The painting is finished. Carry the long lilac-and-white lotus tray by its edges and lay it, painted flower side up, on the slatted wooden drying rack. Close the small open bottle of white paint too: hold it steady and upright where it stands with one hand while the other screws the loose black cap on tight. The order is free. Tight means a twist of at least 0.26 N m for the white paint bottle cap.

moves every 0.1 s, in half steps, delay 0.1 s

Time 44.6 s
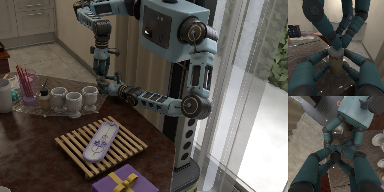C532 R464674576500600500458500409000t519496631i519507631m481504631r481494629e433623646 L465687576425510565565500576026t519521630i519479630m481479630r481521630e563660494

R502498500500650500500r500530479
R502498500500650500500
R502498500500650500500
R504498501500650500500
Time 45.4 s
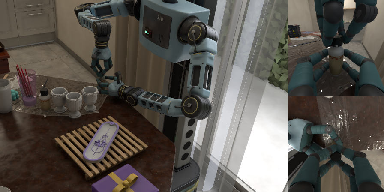C532 R464674576500600500412500548000t519497630i519506630m481504631r481494629e435628646 L465687576425510565565500576026t519521630i519479630m481479630r481521630e563660494

R504498499500650502500
R502498500500650502500
R502496500500650500500
R502496502500650500500
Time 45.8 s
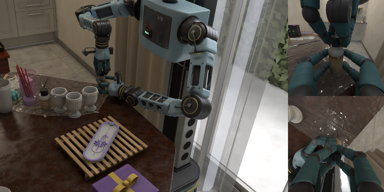C532 R464674576500600500476500597000t519497630i519506630m481504631r481494629e436631646 L465687575425510565565500576026t519521630i519479630m481479630r481521630e563660494

R502498502500648500500
R502498500500648500500e502504498
R502498500500650500500e498496498
R502496500500650500500
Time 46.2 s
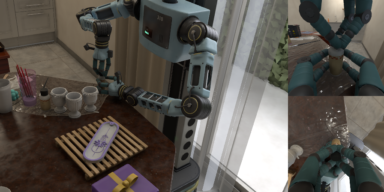C532 R464674576500600500545500589000t519497630i519506630m481503631r481494629e437633646 L465687576425510565565500576026t519521630i519479630m481479630r481521630e563660494

R502496500500650500500
R502496500500650500500e498498498
R502498500500650500500
R502498500500650500500
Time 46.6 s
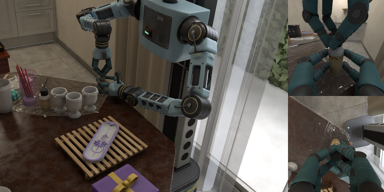C532 R464674576500600500598500518000t519497630i519506630m481503631r481494629e437633646 L465687576425510565565500576026t519521630i519479630m481479630r481521630e563660494

R502496502500650500500e504508499
R502496502500642500500
R502496502500604500500
R502496500500560500500
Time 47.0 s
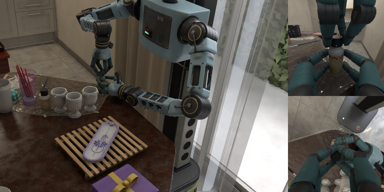C532 R464674576500600500586500449000t519497630i519506630m481504631r481494629e438634646 L465687576425510565565500576026t519521630i519479630m481479630r481521630e563660494

hold
Rt499518489i500474483m500474482r500523486
Rt499516491i500476485m500476484r500521488
hold
